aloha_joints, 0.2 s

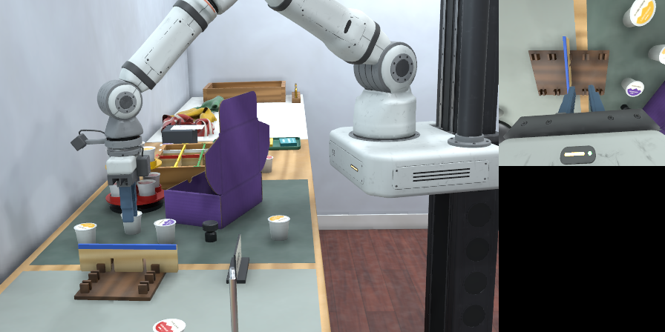R joints -19 52 82 0 46 30, 658 202 116, 0 0 -100, -19 -98 0, 24. Torso joints 583. Base. Camera 619 1427 509, -16 -96 -25, -98 17 -3
[-0.326, 0.911, 1.425, -0.003, 0.811, 0.524, 0.22, 0.583, 0.000, 0.000, 0.000]

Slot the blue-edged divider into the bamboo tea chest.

[-0.363, 0.973, 1.353, -0.002, 0.810, 0.638, 0.22, 0.583, 0.000, 0.000, 0.000]
